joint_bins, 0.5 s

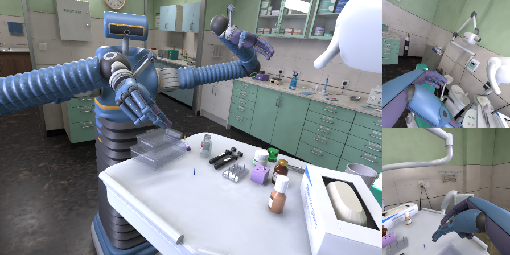R joints 91 53 -71 119 -146 77 -59, 785 -192 118, 65 46 -60, 70 -68 24, 11, tips 16 21 145, 16 60 143, 6 36 80, -9 32 70. L joints 116 68 -70 134 59 -100 149, 582 317 282, 83 -37 -42, -36 -93 10, 116, tips 15 27 139, 23 -111 142, 6 -111 142, -11 -112 137. Torso joints 366. Camera 1226 -436 306, -75 55 -36, 56 82 8

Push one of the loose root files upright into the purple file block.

118 141 129 106 176 41 63 22 128 128 128 128 128 128 128 128 128 128 128 128 128 128 128 128 128 128 128 255 128 128 128 128 128 128 128 128 128 128 128 128 128
